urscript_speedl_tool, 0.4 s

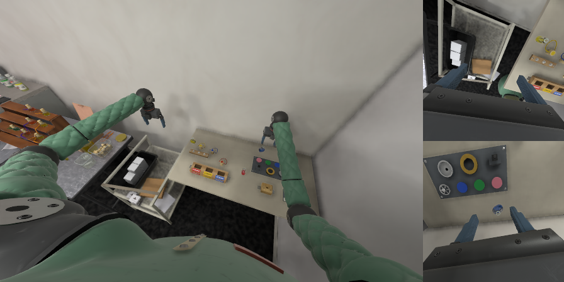R 388 734 618, 0 100 -1, -98 0 22, 70. L -375 644 703, 0 100 0, 97 0 -22, 110. Base. Camera 905, 0 76 65, 100 0 0

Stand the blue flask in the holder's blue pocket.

speedl(in_tool([-0.107, 0.012, 0.155, 0.00, -0.01, 0.00]), a=5) # right
rq_move(158) # right
speedl(in_tool([0.000, 0.000, 0.000, 0.00, 0.00, 0.00]), a=5) # left
rq_move(0) # left
set_base([0.000, 0.000, 0.000])
